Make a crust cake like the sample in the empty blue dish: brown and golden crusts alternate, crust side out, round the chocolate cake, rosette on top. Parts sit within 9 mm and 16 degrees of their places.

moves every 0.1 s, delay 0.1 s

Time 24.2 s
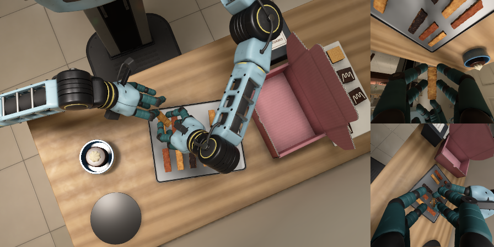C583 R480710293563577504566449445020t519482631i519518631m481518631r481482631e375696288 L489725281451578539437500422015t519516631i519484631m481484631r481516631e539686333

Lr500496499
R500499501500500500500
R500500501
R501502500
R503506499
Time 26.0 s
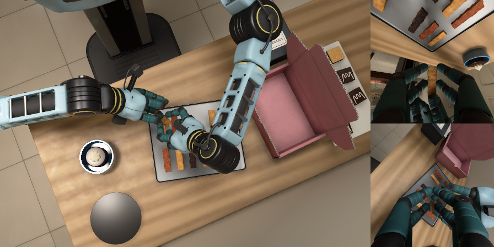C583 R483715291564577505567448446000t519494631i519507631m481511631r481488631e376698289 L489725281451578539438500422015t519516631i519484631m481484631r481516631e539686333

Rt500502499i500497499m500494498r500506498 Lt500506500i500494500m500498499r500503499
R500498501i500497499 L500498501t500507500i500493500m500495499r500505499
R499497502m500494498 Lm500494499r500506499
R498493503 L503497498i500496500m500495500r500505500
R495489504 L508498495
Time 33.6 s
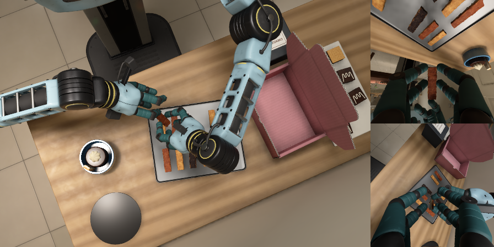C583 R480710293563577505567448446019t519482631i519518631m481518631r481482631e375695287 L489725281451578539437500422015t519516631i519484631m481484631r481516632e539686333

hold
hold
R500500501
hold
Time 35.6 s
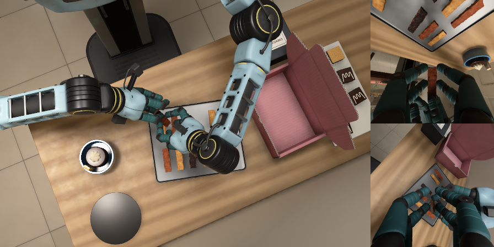C583 R483715291563577505567448446007t519489631i519512631m481513631r481489632e376698288 L489725281451578539437500422015t519516631i519484631m481484631r481516631e539686333

Rt500506500i500495500m500500499r500500499
Ri500495500m500500499r500500499 Lm500505499
Rt500502499i500497499m500494498r500507498
Rt500504497i500493496m500489496r500513495
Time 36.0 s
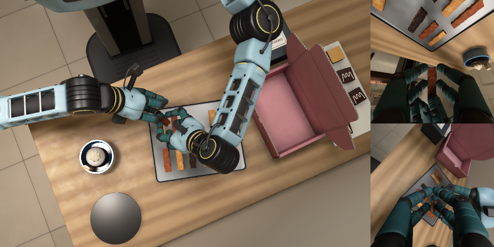C583 R483715291563577505567448446000t519494632i519508632m481513631r481489632e376698288 L489725281451578539437500422015t519516631i519484631m481484631r481516632e539686333

Rt500502498i500496497m500492498r500509497 Lr500496498
hold
Lt500505500i500494500m500499499r500502498
R500499501 L500498501t500507500i500492500m500496499r500505499
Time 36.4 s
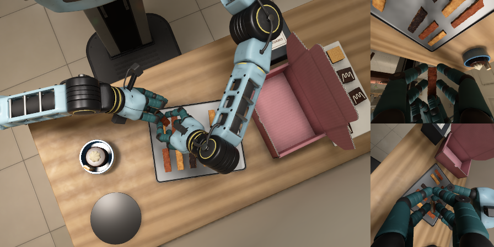C583 R483715291563577505567448446000t519494630i519507630m481512632r481490632e376698288 L489725281451578539437500422015t519516631i519484631m481484631r481516631e539686333

R500497502 Li500493500m500494499r500506499
R498493503 L504497498m500494500r500505500
R495488504 L508498495
R492485504500501500500 L513499492498501500500
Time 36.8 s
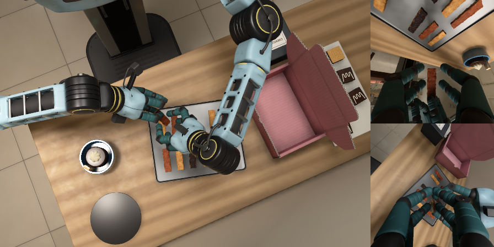C583 R482713292563577505567448446000t519494630i519507630m481512632r481490632e376698288 L489724281451578540437500422029t519523631i519477631m481479631r481522630e538686333

R487486500502503501500 L516502489495502499500
R479492488507508503500 L518506487487506495500
R471499474511514506500 L519510486479510492500t500496500i500504499m500504500r500497500
R464505463514520508500 L520512485472514489500t500497499i500506498m500504499r500496499
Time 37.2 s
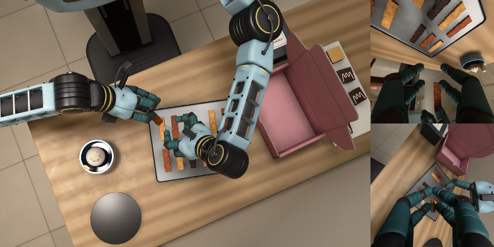C583 R477709290562578505564452440000t519494630i519507630m481512632r481490632e373695288 L495726276454582534434495425030t519523631i519477631m481477631r481522631e538684332

R460507458515522509500 L521514484470517487500t500496500i500504500m500503500r500497500
R459508456516524509500 L522514484469519485500t500498499i500504499m500503499r500497499
R458508456516524509500 L522515484470520483500t500499501i500500501m500501501r500499501
R458508455515525509500 L522515484471520481500t500498499i500504499m500504499r500497499
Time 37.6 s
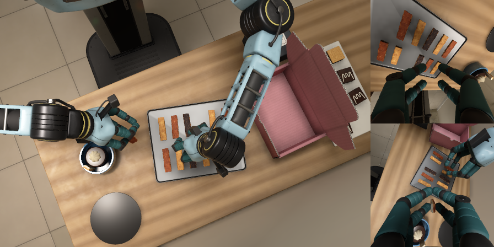C583 R463712275556583504549472417000t519494630i519507630m481512632r481490632e363692291 L503731269473596509418482445021t519519630i519482630m481481630r481519630e544683335

R459508456514525509500 L522515484472520480500t500501501i500499501m500499501r500502501
R459508456513525509500 L521515484474520479500t500500501m500499501r500501501
R462508459512524509500 L520515485477519479500t500501501r500501501
R470507467509519507500 L516513489482514483500
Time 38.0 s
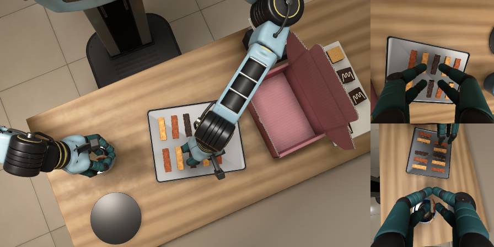C583 R448715259548588504523492403000t519494630i519507630m481512632r481490632e357688293 L511737262495598480405489472021t519519631i519482631m481481631r481519631e550683340

R480507478506513505500 L511511493488509488500
R490508489 L506509497493505493500
R496508497 L503509500497502497500
R499507501 L501507501
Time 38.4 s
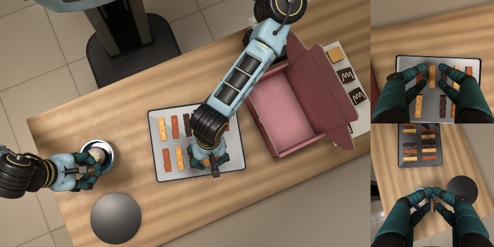C583 R441718252544590504509500400000t519494630i519507630m481512632r481490632e356687293 L514741259505594466401500484021t519519631i519481631m481481631r481519631e552683343

hold
L500502501
R500500501
hold
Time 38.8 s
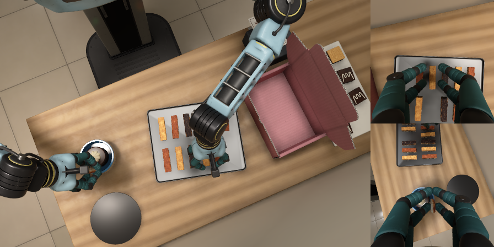C583 R440720252544590504509500400000t519494630i519507630m481512632r481490632e356687293 L514742259505594466401500484021t519519631i519481631m481481631r481519631e552684343

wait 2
R501500501 L500502502
R501501500500501500500 L499506502
R501507500 L499514502
R501514500 L499521501
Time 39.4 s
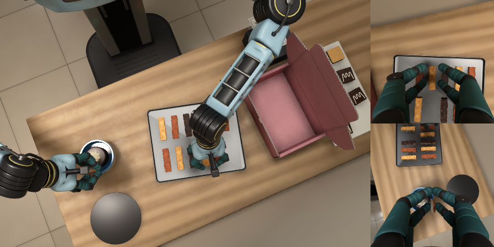C583 R441720251544590504508500400000t519494630i519507630m481512632r481490632e356687293 L514744259505594466401500484021t519519631i519481631m481481631r481519631e551685343

R500520501 L499525501
R500522501 L500525501
R500518503 L500520502
R500512504 L500513502
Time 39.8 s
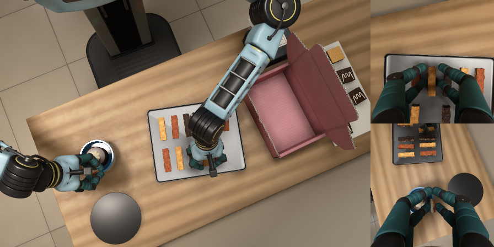C583 R441727251544590504508500400000t519494630i519507630m481512632r481490632e356689294 L514752259505594466401500484021t519519631i519481631m481481631r481519631e550688343

R500508506 L500507502
R500507506 Lt500499500i500501500m500502500r500499500
R500508504 Lt500495498i500506498m500507498r500495498
R500509502 Lt500492497i500511496m500511496r500490497
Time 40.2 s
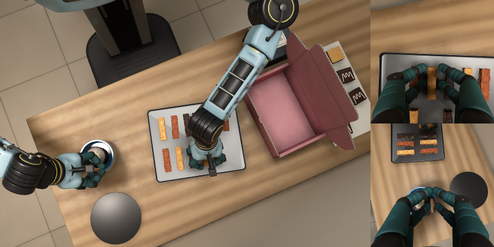C583 R441730252544590504508500400000t519494630i519507630m481512632r481490632e355690295 L514755259505594466401500484021t519518631i519482631m481481631r481519631e549689343

R500513501 Lm500511497r500490497
R500517501 L500499500i500507498m500509497
R500519501t500501499i500497499 L500496501
R500518501 L500491501m500508497
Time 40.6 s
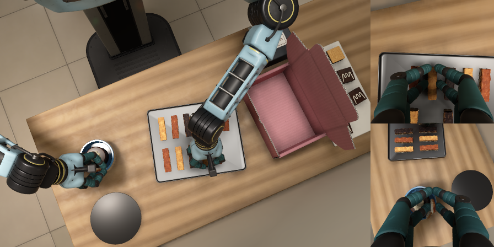C583 R441735252544590504508500400000t519494630i519507630m481512632r481490632e355691296 L514755259505594466401500484003t519511629i519492628m481485630r481516630e549689343

R500513501 L500480501t500505503i500492503m500499501r500500501
R500507501 L499470501500499501500i500492503
L496470503501495505500t500504502
L493476504503490510500
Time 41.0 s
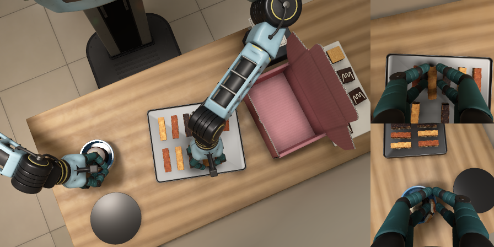C583 R441740252544590504508500400000t519494630i519507630m481512632r481490632e355693297 L514748259505594466401499483012t519515631i519486630m481483631r481517631e550687343

Rt500499500i500500499m500495498r500504498 L490483505504485514500
Rt500494501i500505500m500500499r500498499 L488487505505482517500r500498500
Rt500490501i500509501m500504499r500494499 L487489506506481517500
Rr500494499 L487489506507481518500
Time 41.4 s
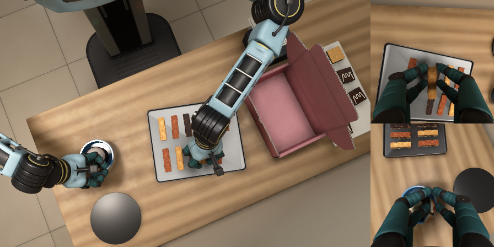C583 R441740252544590504508500400002t519491631i519509630m481513632r481489632e355693297 L510742260495596471407484466015t519516631i519485631m481483632r481517632e551686343

R500494501i500506501m500504500r500494500 L486489506507481517500m500502499
R500487502m500502500r500497500 L486488506508481517500
R500476501r500499500 L486489507509481516500r500498499
R501468502499501500500 L487489507509481516500
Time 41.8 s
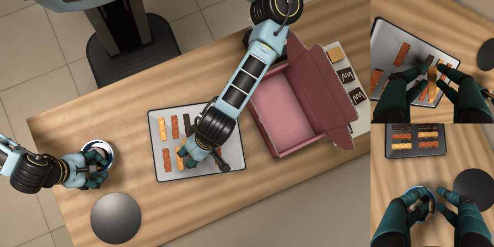C583 R441738252544590504508500400016t519483631i519516631m481516631r481483631e355693296 L505738262481596477423471443015t519516631i519485631m481483631r481516632e551687343

R503470503500504500500 L487489506510481516500
R507477504502510500500 L487489506511481516500
R514483508504521500500 L486488506512481515500m500502499r500498499
R521484510506531498500t500499500i500502500m500501500r500499500 L486489506512481515500
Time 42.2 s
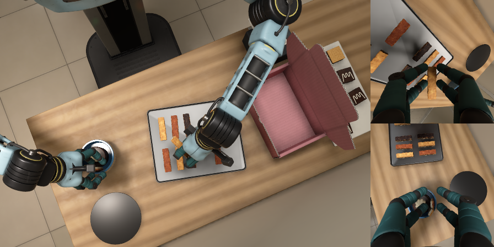C583 R442728253544590501500501400017t519483631i519516631m481517631r481483631e355690295 L500734264467593484444467424015t519516631i519485631m481483631r481516631e550688343

R526483513507538497500 L486489506513481515500m500503499
R528483514507541495500 L487489507514482514500m500503500
R529483515508542493500t500499500m500501500 L487489507515483514500
R529483515508542491500 L487489506515483514500
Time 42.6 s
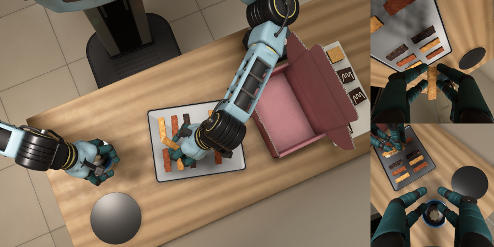C583 R451723256545589488457509410019t519483631i519518631m481517631r481482631e357691294 L495731267455589490469474409015t519516631i519485631m481484631r481516631e549689343

R529483515509542489500e523515495 L486490506516483513500r500497499
R529483515509541488500 L486490506516483513500m500503499
R529483514509541486500 L487490506515485511500
R528483514509540485500 L490491505513487510500
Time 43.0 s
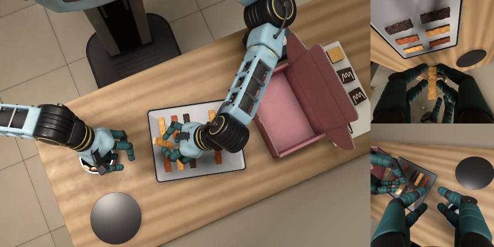C583 R461717261546585474422525443020t519482631i519518631m481518631r481482631e364695292 L490727269443582496492490401015t519516631i519485631m481484632r481516631e548691342

R528483514509539484500 L494494503509492506500
R527484514508536483500 L497497502505496504500
R521488511506529486500
R514492508504520490500 L499499502
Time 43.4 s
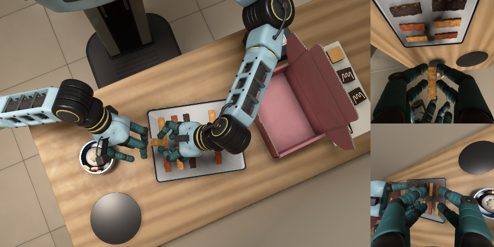C583 R471711265547579460412545486020t519482631i519518631m481518631r481482631e375701290 L488725269437578499502500400015t519516631i519485631m481484631r481516631e547691342

hold
R502498502501504497500
R500499501
Lr500496499
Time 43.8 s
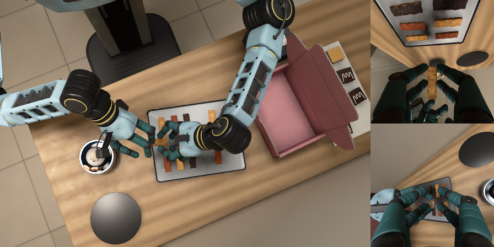C583 R474710266547577456414552499020t519482631i519518631m481518631r481482631e380703290 L487725270437577499502500400015t519516631i519485631m481484631r481516631e547692342

Lm500503498
R500500502
R501502502
R503506503
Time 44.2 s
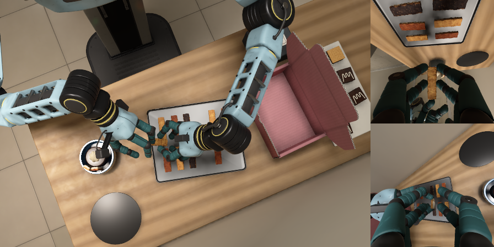C583 R474710266547577456414552499020t519482631i519518631m481518631r481482631e380703290 L487725270437577499502500400015t519516631i519485631m481484631r481516631e547692342

R506511503
R508515502t500506500i500494500m500495500r500505500
R507512502
R504508502m500495500r500505500
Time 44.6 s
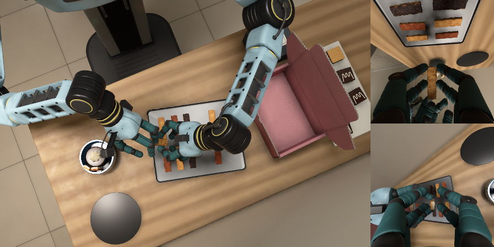C583 R476714266547577456414552499016t519484631i519516631m481516631r481484631e381704291 L487725270437578499502500400015t519516631i519485631m481484631r481516631e547692342

Rt500506500i500494500m500495500r500505500 Lm500504500
R500500501t500506500i500494500m500495500r500505500
Rt500506500i500494500m500495500r500505500
Rt500505500i500494500m500500499r500500499
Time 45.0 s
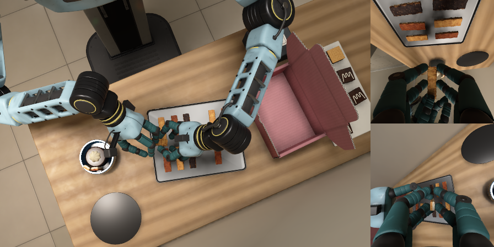C583 R477715266547577456414552499002t519492631i519509631m481512632r481488632e382705292 L487725270437578499502500400015t519516631i519485631m481484631r481516631e547692342

Rt500502499i500497498m500495498r500504498
Rt500504497i500493496m500490496r500509496
Rt500502498i500496497m500493498r500507498
Rr500506498
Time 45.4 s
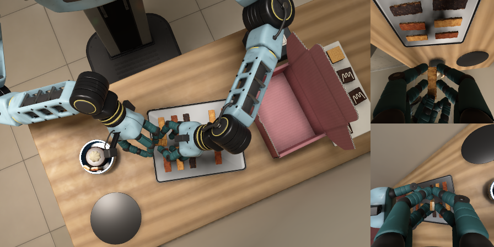C583 R477715266547577456414552499000t519494631i519507631m481511631r481489631e382705292 L487725270437577499502500400015t519516631i519485631m481484631r481516631e547692342

hold
Lt500506500i500494500m500498499r500502499
R500499501 L500499501t500507500i500492500m500495499r500505499
R499497501 L500498501i500493500m500494499r500506499
R497493501 L504497501m500494500r500505500
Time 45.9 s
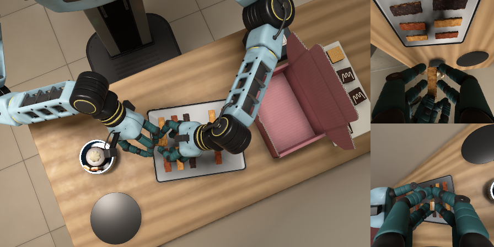C583 R477715266547577456414552499000t519494630i519507630m481511631r481489631e382705292 L487725270437577499502500400025t519521631i519479631m481482631r481519631e547692342

R494488501 L509497502
R491485500501501501500 L515499502498501499500t500501500
R488485499502502502500 L517502503496504497500
R483490496505507505500 L512505505488511492500
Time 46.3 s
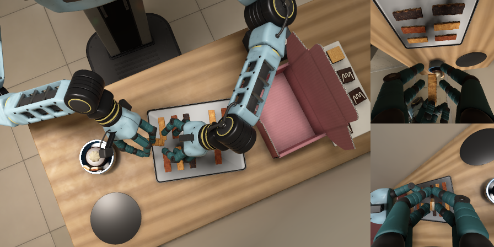C583 R474711266546577457414551500000t519494630i519507630m481511631r481489631e381704291 L491724270437578498501499400030t519523631i519477631m481477631r481522631e548691343

R478497492508512509500 L505508507481518487500t500499500i500501500m500501500
R474503489510517512500e504481488 L500510509475525482500t500496499i500505499m500505499r500495499
R473505487510520514500e502473484 L497512510474529479500t500497500i500503500m500503500r500498500
R472506486509521514500e500469484 L497512511474532477500t500497499i500505499m500504499r500496499
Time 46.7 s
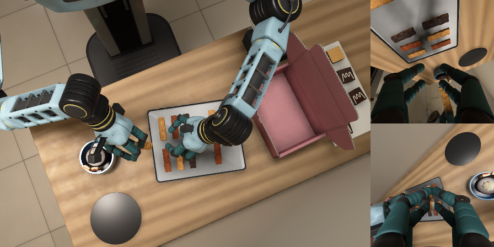C583 R467710263532585459411542517000t519494630i519507630m481511631r481489631e382700288 L493728272449586492477478405026t519521631i519479631m481479631r481521630e551691346

R471505486508522515500e501469485 L497512511476533476500t500501500i500499500m500499500r500501500
R471505486507522515500e501470487 L497512511478534475500t500497499i500504499m500504499r500496499
R471506486506522515500e502470488 L497513511480534474500t500501501i500499501m500499501r500502501
R472506486504522515500e503471490 L497513511483535473500t500498499i500504499m500504499r500497499
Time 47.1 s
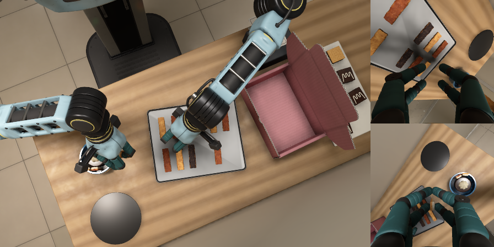C583 R456713258506593463413523544000t519494630i519507630m481511631r481489631e381690283 L493732275470594481435466432022t519519630i519481630m481481630r481519630e553689347

R472506486503522515500e504472491 L497513510485535473500t500495499i500509498m500508498r500492498e498497496
R472506487501522515500e506475493 L497512510487535472500t500500501i500499501m500499501r500501501
R473506487500521515500e506477494 L497512510489533473500t500502501
R479506491499517512500e507480495 L497510508492525478500
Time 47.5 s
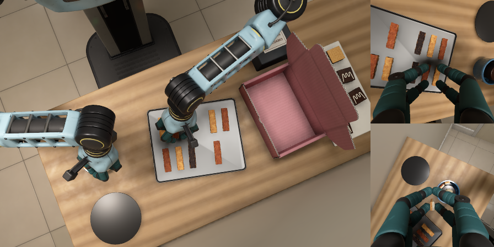C583 R446715253480593468425506566000t519494630i519507630m481511631r481489631e382680280 L493737278492595471405484472016t519517631i519485630m481485630r481516630e553688346

R486506494499511508500e504488497 L498509506496517485500
R493507498500506504500e504492498 L499509504498509492500i500498500
R497508499500502502500e502495499 L500509502m500499500
R499506501e501494499 L500507501
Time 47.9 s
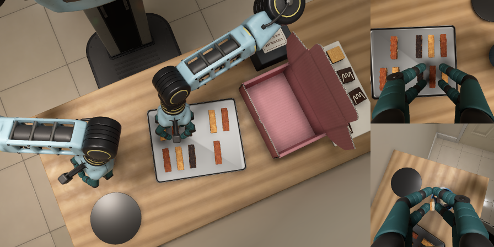C583 R440718251467590472435500576000t519494630i519507630m481511631r481489631e383675279 L492741279502594466400500493023t519520631i519480631m481481631r481520631e552687345

R500504501e501495499 L500504501
hold
R500500501
hold
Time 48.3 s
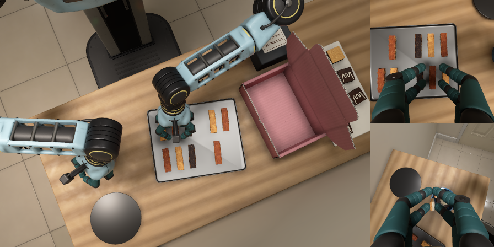C583 R440719251466590471435500576000t519494630i519507630m481511631r481489631e383673278 L492742279502594466400500493024t519520631i519480631m481480631r481520631e552688345

hold
R500500502 L500503501
R500502502t500501499i500497499e499497500 L499507501
R500508502500500499500e501492499 L498514501
R500514502e501491499 L497520502
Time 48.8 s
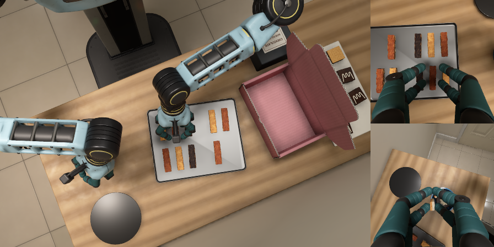C583 R440720251466590471434500576000t519493630i519507630m481511631r481489631e383673278 L492744279502594466400500493024t519520631i519480631m481480631r481520631e552688345

R500521502t500502500e502493499 L498526502
R500522502 L499526501500500499500
R499519503 L500521501
R497513503t500502499 L500514501
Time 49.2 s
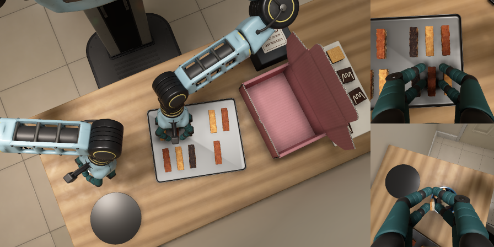C583 R441727251467590471435500576000t519493631i519507630m481511631r481489631e383670278 L491753279503594466400500493024t519520631i519480631m481480631r481520631e550691345

R497508504
R497507504 Lt500496500i500504500m500504500r500496500
R498507503 Lt500497499i500506498m500506498r500495498
R499509502 Lt500494498i500511497m500511497r500490497
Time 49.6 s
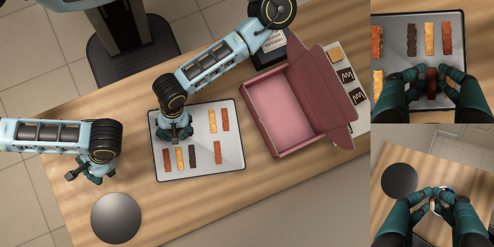C583 R440731252467590471435500576000t519494630i519507630m481511631r481489631e383672278 L491755279503594466400501493021t519518631i519481631m481481631r481519631e550693345

R500513501 Lt500494498i500510497m500511497r500490497
R500517501 Lm500509497
R500519501
R500518501 L500497501
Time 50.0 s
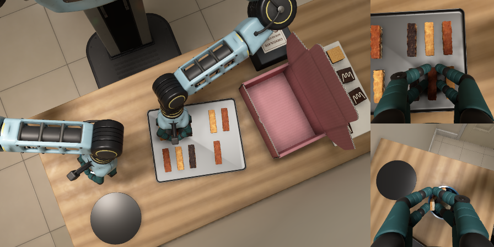C583 R439736252467590472435500576000t519494630i519507630m481511631r481489631e383674279 L491755279503594466400501493005t519512629i519491628m481485631r481516630e550693345

R500513501 L500488501t500504502i500493503m500499501r500500501
R500507501 L500477501500500501500
R500502501 L499471500501497503500
Rm500495498 L499471499503494506500
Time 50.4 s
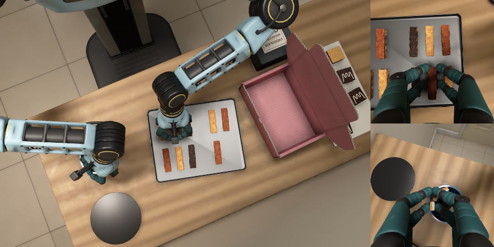C583 R440740252467590472435500576000t519494630i519507630m481511631r481489631e383676279 L491750279502594466400500493012t519515631i519487631m481483631r481517631e550691345

Rt500499499i500500499m500497498r500503498 L498476496506489511500
Rt500494500i500506500m500502499r500498499 L499481494509485515500
Rt500491501i500509501m500505500r500495500 L498485492511482517500m500502500r500498500
R500499501t500491501i500509501m500505500r500495500 L498486492512481518500m500502499
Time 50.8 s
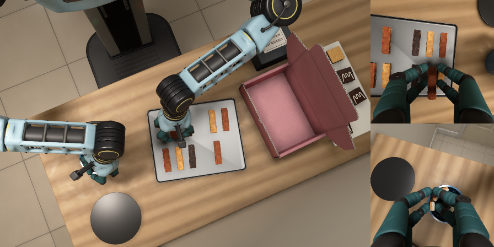C583 R440740252467590471435500576002t519490630i519509630m481512631r481488631e383676279 L491742278494596474403488479015t519516631i519485631m481483632r481517632e551689344

R500494501 L498486492513480518500
R499487501t500498500 L498486493514480517500r500498499
R499476501 L498486493515481516500m500502499
R501468502 L498487493515481515500
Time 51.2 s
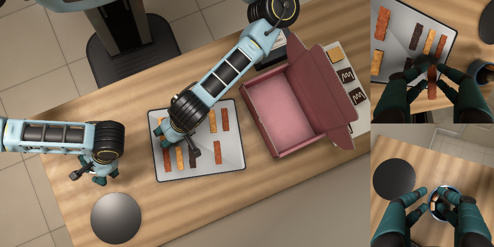C583 R440738252467590471435500576017t519483631i519516631m481517631r481484631e383675279 L490738275478597487415475453015t519516631i519485631m481483631r481516632e549689343

R505469505499498498500 L498487493516481514500
R512474508498495494500 L498487493517481514500r500498499
R524476516495488488500 L498486492518481513500
R537473522493482483500t500498500i500501500m500501500r500499500 L498486492518481513500
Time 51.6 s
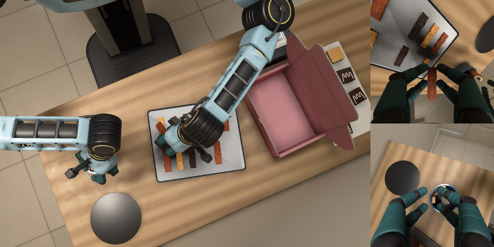C583 R442728254472591469432504573017t519484631i519517631m481517631r481483631e382671278 L489733272463593500433474430015t519516631i519485631m481484631r481516631e546689340

R546470528490478480500 L497487493519482512500m500503499
R549469530487477478500 L498487493520482511500
R550469530485477478500i500501500r500499500 L498487493521483510500
R548471529485478480500 L498487493520485509500r500497499
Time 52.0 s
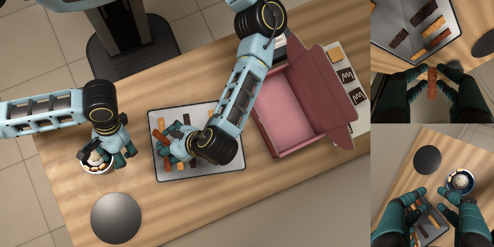C583 R459717262504588453420530551020t519482631i519517631m481518631r481483631e381669278 L488728270450585512454485412015t519516631i519485631m481484631r481516631e542689336

R538478523487483485500 L498490495516488507500
R526485516491488489500 L499493497510492504500
R514492509 L499497499505496502500
R506496505498497497500 Lm500503500
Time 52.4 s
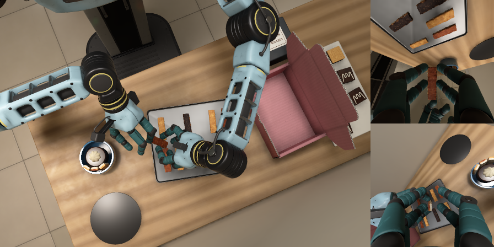C583 R472710269528578444419550530020t519482631i519518631m481518631r481482631e383668278 L487725268441578520467499405015t519516631i519485631m481484631r481516631e537687332

hold
hold
hold
hold
